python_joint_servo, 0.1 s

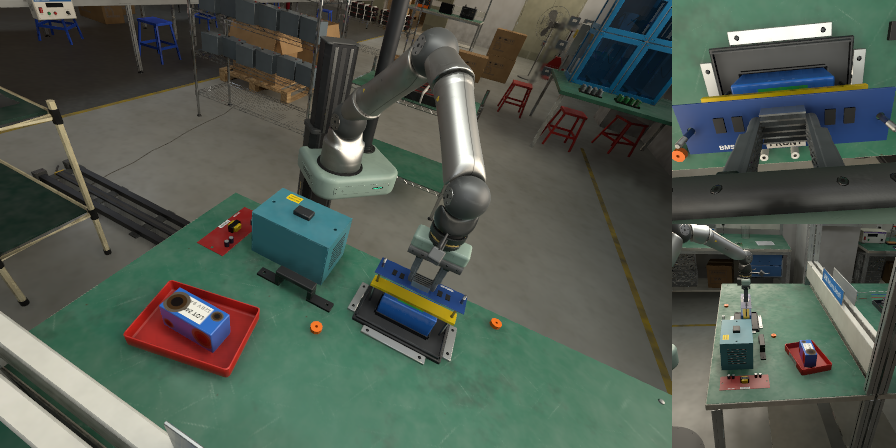R joints -11 39 -23 86 17 59 31, 620 -52 154, 0 0 -100, -75 -67 0, 39. Torso joints 510. Base. Camera 949 -491 662, -67 39 -63, 37 91 17
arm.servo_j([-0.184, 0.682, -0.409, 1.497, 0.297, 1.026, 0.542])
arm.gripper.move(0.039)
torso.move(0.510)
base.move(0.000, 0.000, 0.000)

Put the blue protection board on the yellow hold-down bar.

arm.servo_j([-0.190, 0.723, -0.417, 1.522, 0.330, 0.968, 0.517])
arm.gripper.move(0.029)
torso.move(0.512)
